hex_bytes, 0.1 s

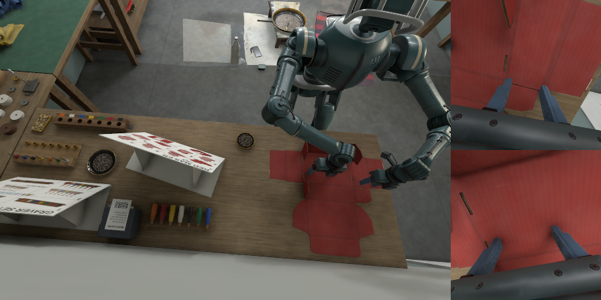R 455 891 247, -1 100 -9, 100 0 -7, 86. L 653 866 197, -10 99 -2, 99 10 -9, 48. Base. Camera 906, 2 93 37, 100 -2 0

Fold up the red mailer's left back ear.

80080080080080080038573680E85D7F08138027FE800800800
